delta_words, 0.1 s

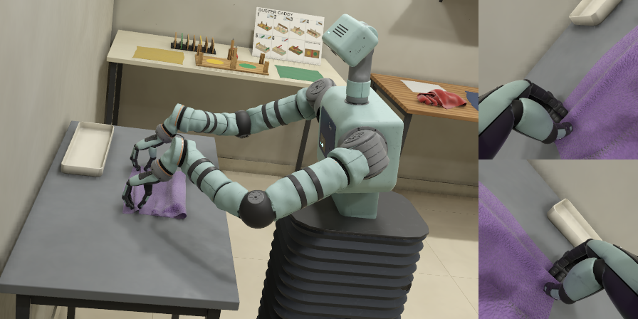R -175 799 1739, -3 100 0, -100 -3 -8, 10, tips 13 28 104, 18 51 105, 4 50 105. L -155 799 1494, -4 100 0, 100 4 8, 8, tips 13 -29 104, 18 -51 105, 3 -49 105. Base. Camera 811, 6 38 92, 99 -16 0

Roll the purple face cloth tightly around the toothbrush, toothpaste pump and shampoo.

R right 2 down 4 tipaway 0 close 5t500501501i500495500m499495500 L right 2 down 4 near 1 tipaway 0 close 5t500499501i500505500m500505500 B500500500
